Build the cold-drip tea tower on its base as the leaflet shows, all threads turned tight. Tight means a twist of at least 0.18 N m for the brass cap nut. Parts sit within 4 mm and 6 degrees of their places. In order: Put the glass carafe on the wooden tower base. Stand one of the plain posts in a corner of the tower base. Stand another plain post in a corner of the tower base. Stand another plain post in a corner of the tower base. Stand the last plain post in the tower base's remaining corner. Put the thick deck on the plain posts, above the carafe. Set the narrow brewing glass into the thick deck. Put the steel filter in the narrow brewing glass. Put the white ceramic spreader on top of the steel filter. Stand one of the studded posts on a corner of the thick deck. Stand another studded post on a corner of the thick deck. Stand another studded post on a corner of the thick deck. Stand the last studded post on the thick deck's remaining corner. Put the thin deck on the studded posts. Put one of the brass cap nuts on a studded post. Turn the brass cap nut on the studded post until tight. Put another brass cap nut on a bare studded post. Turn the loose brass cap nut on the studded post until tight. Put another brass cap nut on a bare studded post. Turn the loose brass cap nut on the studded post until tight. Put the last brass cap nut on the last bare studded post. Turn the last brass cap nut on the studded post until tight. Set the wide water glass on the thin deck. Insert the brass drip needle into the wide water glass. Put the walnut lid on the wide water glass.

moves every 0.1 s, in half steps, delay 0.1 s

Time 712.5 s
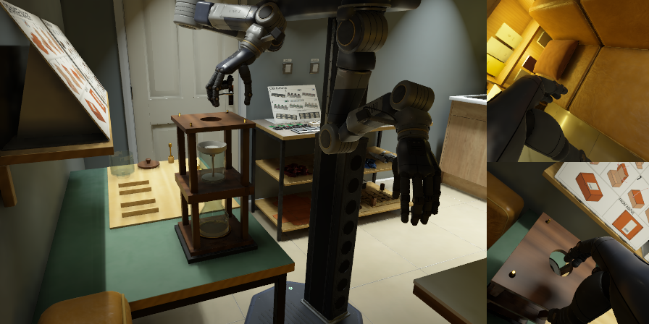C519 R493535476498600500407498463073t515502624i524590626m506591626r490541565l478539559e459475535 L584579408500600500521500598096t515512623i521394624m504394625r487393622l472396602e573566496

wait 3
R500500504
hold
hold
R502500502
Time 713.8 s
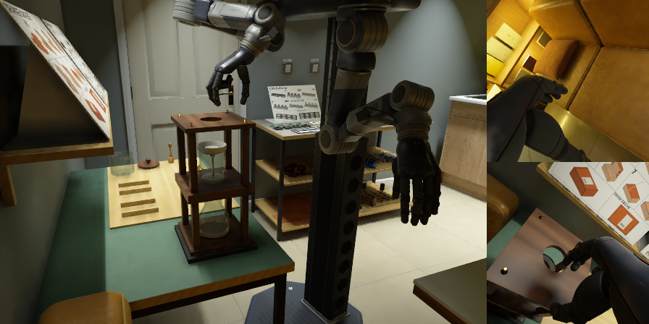C519 R491535480498600500405498469053t515513624i524581626m506581626r490540566l478539559e459472537 L584579408500600500521500598096t515512623i521394624m504394625r487393622l472396602e573566496

R473502600500534498500t501518497i499492498m500491497r500500498l501500498e481478557
R469508606500536500500t500502500i500497500m500498500r499500500l501500500e486468563
R469516606500538500500t501511498i500491499m500493499r500500499l500500499e486482563
R473526602500536500500t500494501i501501500m500502501r500500501l500500501e480502563
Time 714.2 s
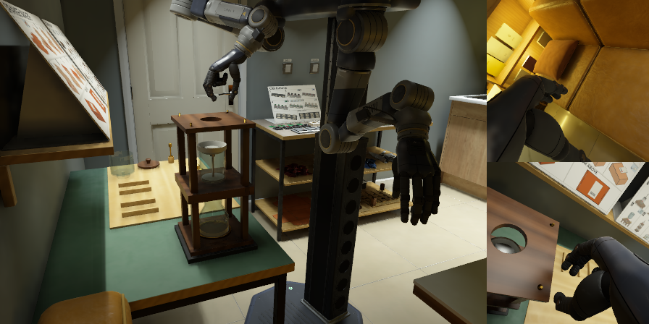C519 R485536501498600500400498493032t515526623i523574625m506572624r490540565l479539558e455467550 L584579408500600500521500598096t515512623i521394624m504394625r487393622l472396602e573566496

R473538598502534500500i500502500e481516557
R474548594502534500500e479520558
R474556588500532500500e483528557
R476560584500530500500e485532555
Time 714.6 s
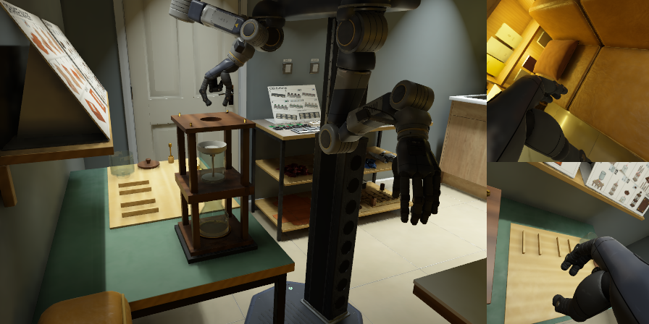C519 R479544523499600500402499520038t515521624i524574625m506574625r490540566l479539559e451469563 L584579408500600500521500598096t515512623i521394624m504394625r487393622l472396602e573566496

R478564584500528500500e489532555
R479566582500528500500e493532558
R479566582502530500500e494544568
R477564582502530500500
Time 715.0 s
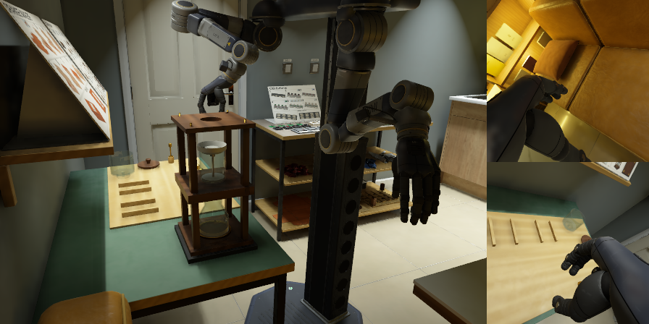C519 R473559541499600500409499541039t515520624i524574625m506574625r490540566l479539559e448476576 L584579408500600500521500598096t515512623i521394624m504394625r487393622l472396602e573566496

R477564582500528500500e508544589
R479564580500528500500e521566606
R479566580500528500500e537574622 Le500500502
R477566582500528500500e557570624
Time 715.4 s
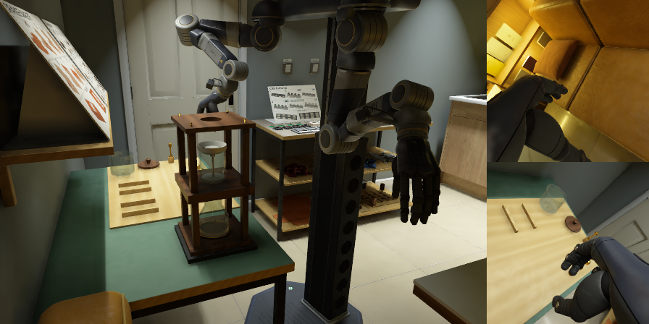C519 R468573559500600500420500560039t515520624i524574625m506574625r490540566l479539559e450488597 L584579408500600500521500598096t515512623i521394624m504394625r487393622l472396602e573566496

R479564582500530502500e570562617
R479564580500530502500e581558604
R479564580500528500500e592556591
R477566580500528500500e600558577
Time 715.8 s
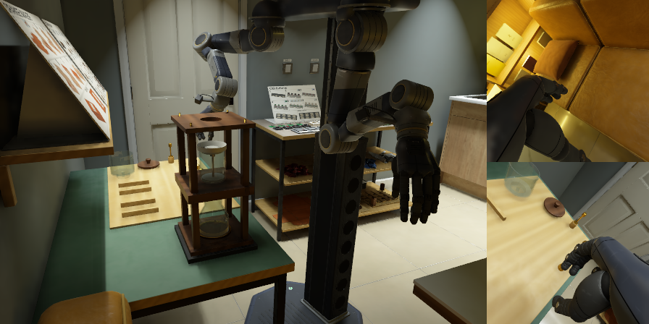C519 R463588577500600500436500576039t515520624i524574625m506574625r490540566l479539559e466502622 L584579408500600500521500598096t515512623i521394624m504394625r487393622l472396602e573566496

R477566580500530500500e595554559
R479564580500530500500e571536536
R479564580502528502500
R479564578502526502500
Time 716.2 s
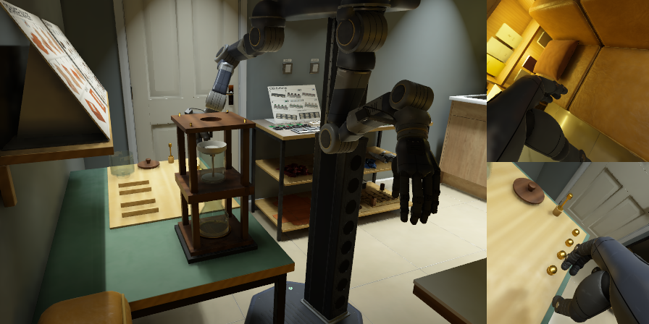C519 R458603595501600499454501589039t515520624i524574625m506574625r490540566l479539559e485513635 L584579408500600500521500598096t515512623i521394624m504394625r487393622l472396602e573566496

R482564565500524500500
R488564549500518500500
R494554528500510500500e501526490
R499540510500504500500e495520490
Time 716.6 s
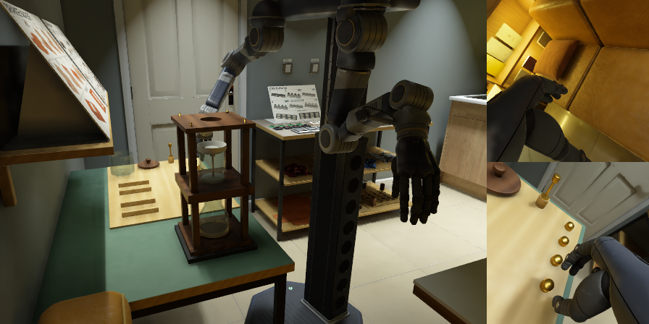C519 R453618610500600500470500596039t515520624i524574625m506574625r490540566l479539559e491519636 L584579408500600500521500598096t515512623i521394624m504394625r487393622l472396602e573566496

R500520502
R502504500
hold
hold
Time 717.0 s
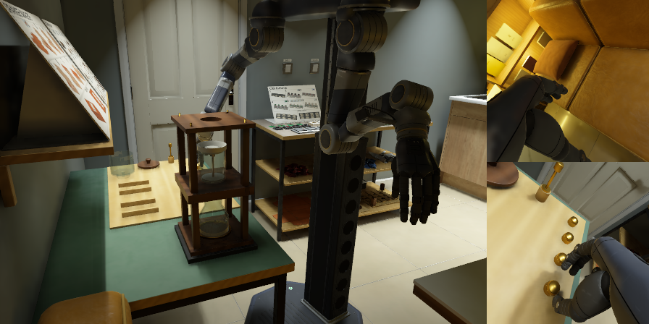C519 R453624611501600500472500596039t515520624i524574625m506574625r490540566l479539559e490522634 L584579408500600500521500598096t515512623i521394624m504394625r487393622l472396602e573566496

hold
hold
R500498498
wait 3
R502512498
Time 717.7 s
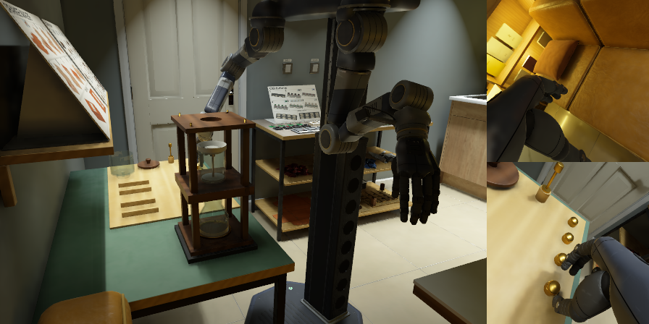C519 R453624611501600500472500596039t515520624i524574625m506574625r490540566l479539559e490522634 L584579408500600500521500598096t515512623i521394624m504394625r487393622l472396602e573566496

R502524498
R502526498
R504524498
R504522500
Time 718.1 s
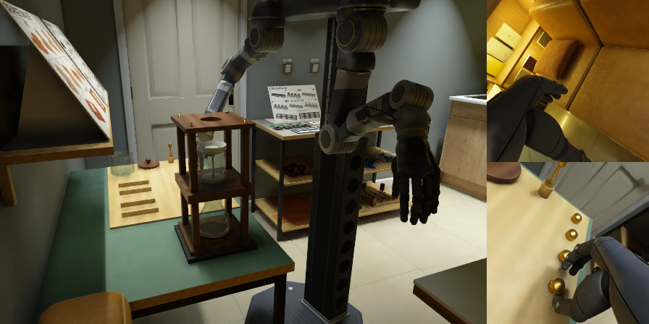C519 R453628611501600500472500596039t515520624i524574625m506574625r490540566l479539559e490525633 L584579408500600500521500598096t515512623i521394624m504394625r487393622l472396602e573566496

R502520500e509520493
R502512500
hold
R502498500
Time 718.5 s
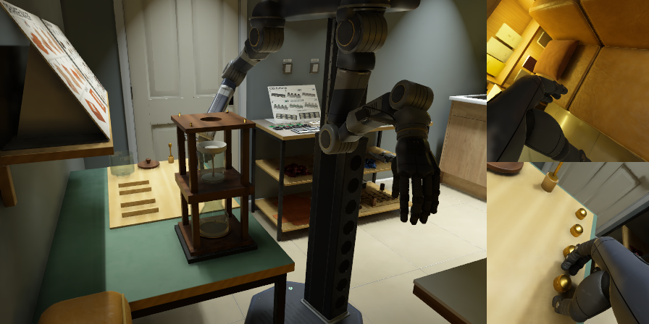C519 R453632611501600500472500596039t515520624i524574625m506574625r490540566l479539559e491528631 L584579408500600500521500598096t515512623i521394624m504394625r487393622l472396602e573566496

hold
Rt500504500i500496500m500496500
Rt500505500
Ri500496500m500496500
Rt500504500i500496500m500496500
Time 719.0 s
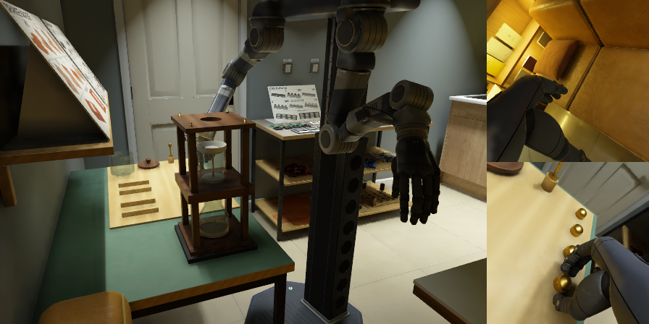C519 R453632610501600500472500596032t515524624i524571625m506571625r490540566l479539559e491528631 L584579408500600500521500598096t515512623i521394624m504394625r487393622l472396602e573566496

Rt500503500i500496500m500496500
Rt500503500i500496500m500496500
Rt500503500i500496500m500496500
Rt499503500i500496500m500496500
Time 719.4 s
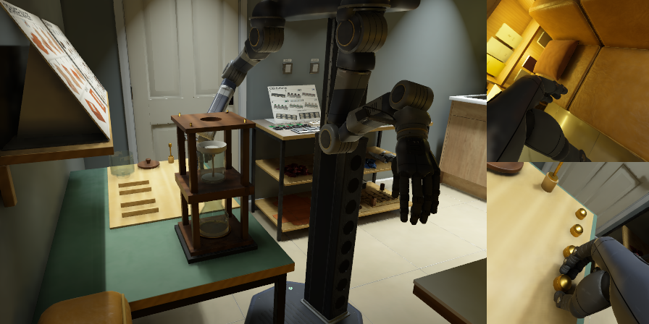C519 R453632610501600500472500596024t516527624i524566625m506566625r490540566l479539559e491528631 L584579408500600500521500598096t515512623i521394624m504394625r487393622l472396602e573566496

Rt499504500i500496500m500496500
Rt500499500i500501500m500495500
Rt501504499i500499499m500499499
Rt501510497i499496498m500498498r500500498l500500498
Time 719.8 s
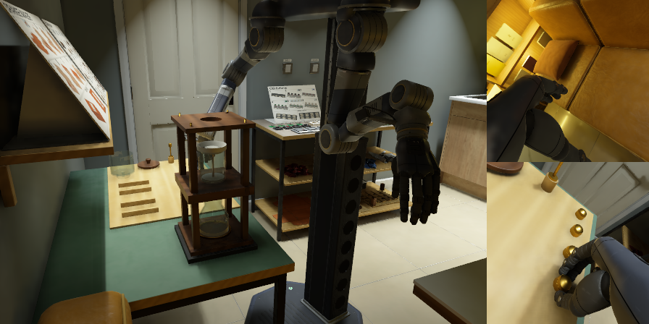C519 R453632611500600500472500596021t515527625i524565625m506562626r490540566l479539559e491528631 L584579408500600500521500598096t515512623i521394624m504394625r487393622l472396602e573566496

Rt501512497i499495499m500498498r500500497
Rt501509498m500497499r500500497l501500497
Rm500496499r500500497
Rr500500497l501501498
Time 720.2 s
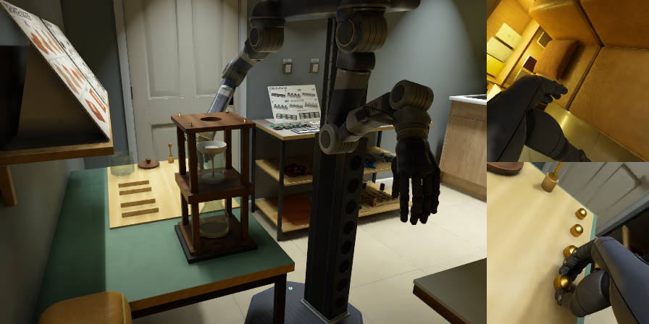C519 R453632610501600500472500596019t515530624i523564625m506563625r490540563l479539557e491528631 L584579408500600500521500598096t515512623i521394624m504394625r487393622l472396602e573566496

Rr500500497l500500498
R502496500
R502478498t501510497i499494498r500500497l500500498
R502458496t501511497m500495498l500501498
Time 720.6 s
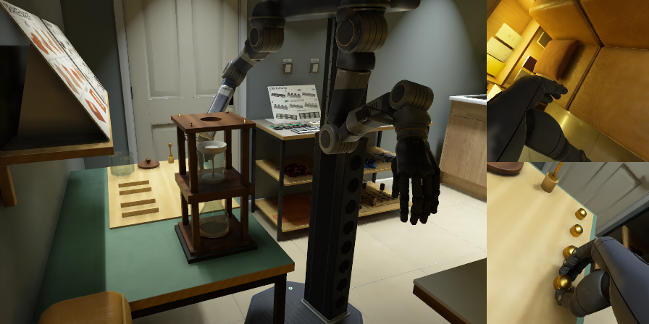C519 R453632610501600500472500596019t515529624i523564625m506563625r490540560l479539554e491528632 L584579408500600500521500598096t515512623i521394624m504394625r487393622l472396602e573566496

R501440486500494502500i499493498r500501498l500501498
R502428472500486502500t501511497m500494498l500501498e491458515
R504422450500476500500t501513497i499492498r500501499
R504424432500466500500m500494498r499501499l500501499
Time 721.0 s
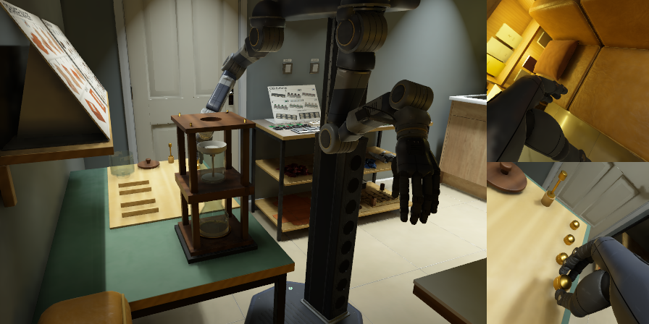C519 R453618606500600500465500594018t515530624i523564625m506563625r490541557l478541552e491521635 L584579408500600500521500598096t515512623i521394624m504394625r487393622l472396602e573566496

R503424424500464500500r499501499
R505424422500464500500r500501499e461470488
R505424424500462500500e457468484
R505424424500462500500e457470482
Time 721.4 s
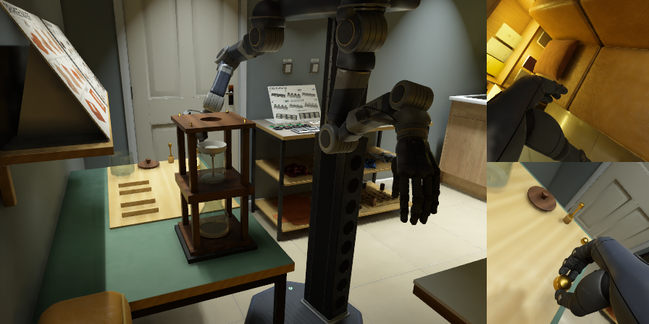C519 R454601589500600500441500580018t515530624i524563625m506562625r490542556l478542551e484514634 L584579408500600500521500598096t515512623i521394624m504394625r487393622l472396602e573566496

R505424424500464500500e456474474
R505424424500464500500e456474474
R505424424500464500500e456474472
R505424424500464500500e455474464
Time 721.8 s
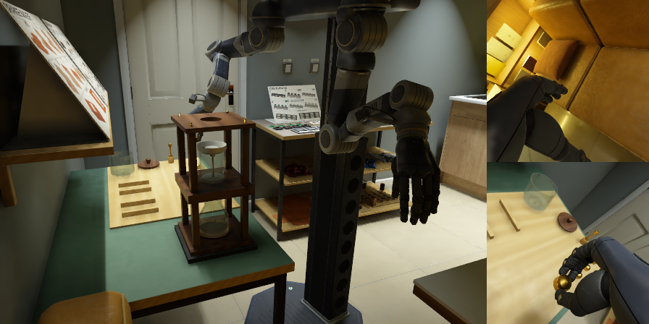C519 R454584572500600500420500561018t515530624i524563625m506562625r490542556l478542551e474508629 L584579408500600500521500598096t515512623i521394624m504394625r487393622l472396602e573566496

R505424424500464500500e457474466
R505424426498464500500e461470462
R505424426498464500500e462468458
R505424424500464500500e460468456
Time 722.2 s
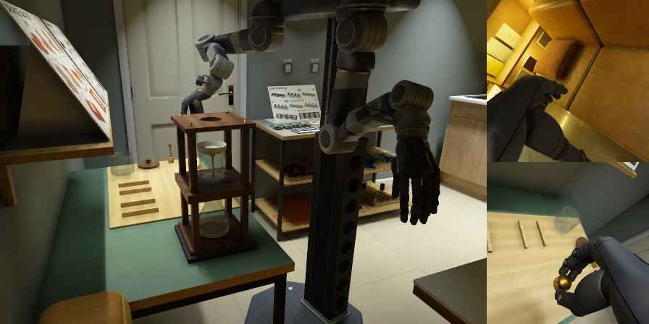C519 R454565553500600500406500533018t515530624i524563625m506562625r490542556l478542551e463500619 L584579408500600500521500598096t515512623i521394624m504394625r487393622l472396602e573566496

R505424424500464500500e464468455
R505424424500462500500e468462455
R505428426500462500500e472464453
R505432424498464500500e478468456 Le500500500
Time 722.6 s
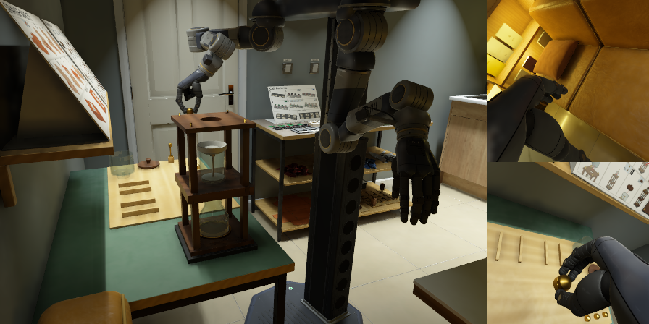C519 R455550539500600501400500509018t515530624i524563625m506562625r490542556l478542551e457494611 L584579408500600500521500598096t515512623i521394624m504394625r487393622l472396602e573566496

R505442424498464500500e480474458
R505452424498462500500e484478458
R505460424498464500500e486480455
R505466426500464500500
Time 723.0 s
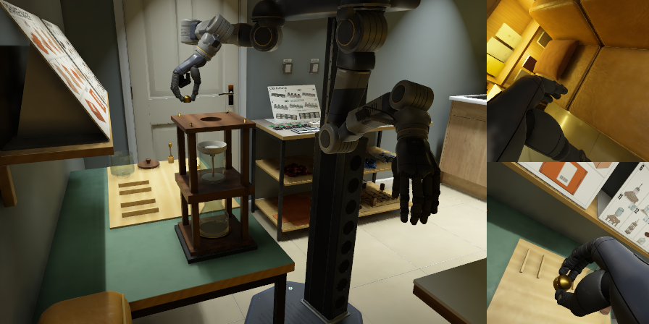C519 R456537519500600500403500477018t515530624i524563625m506562625r490542556l478542551e451486598 L584579408500600500521500598096t515512623i521394624m504394625r487393622l472396602e573566496

R505474426500462500500
R505482424498462502500
R505488424498464502500e490500459
R505492426498464500500e491502461
